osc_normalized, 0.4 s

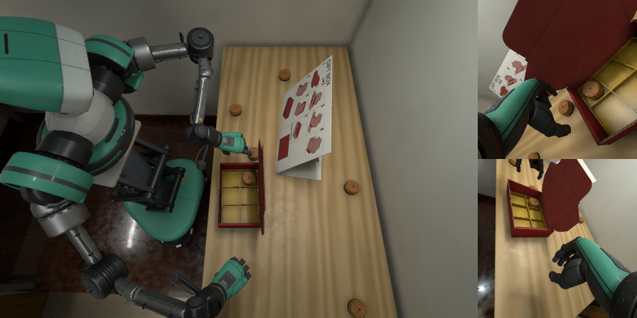R 550 -326 929, 1 0 -100, 50 86 0, 20, tips 15 29 124, 21 64 125, 4 64 125, -13 65 122, -27 67 109. L 489 86 898, 12 20 -97, -99 -10 -14, 48, tips 15 -3 125, 15 -90 125, 6 -44 74, -10 -40 66, -22 -39 59. Base. Camera 597 -298 1758, -11 39 -92, 98 21 -3

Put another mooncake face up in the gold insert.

[0.000, 0.000, 0.000, 0.000, 0.000, 0.000, 0.59, 0.000, 0.000, 0.000, 0.000, 0.000, 0.000, 0.000, 0.000, 0.000, 0.000, 0.000, 0.000, 0.000, 0.000, 0.000, 0.009, 0.161, -0.005, -0.189, -0.030, 0.413, -0.01, 0.000, 0.000, 0.000, 0.000, 0.000, 0.000, 0.000, 0.000, 0.000, 0.000, 0.000, 0.000, 0.000, 0.000, 0.000, 0.000, 0.000, 0.000]
